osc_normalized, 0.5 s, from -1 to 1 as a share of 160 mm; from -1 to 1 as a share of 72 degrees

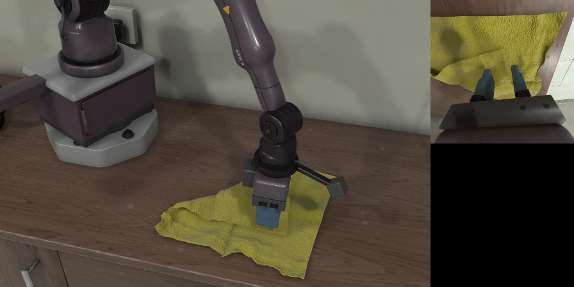R 443 2 848, 0 0 -100, 43 -90 0, 35. Camera 700 -470 1392, -50 62 -61, 77 64 2

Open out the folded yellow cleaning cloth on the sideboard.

[0.011, -0.027, -0.189, -0.005, -0.005, 0.001, 0.26]
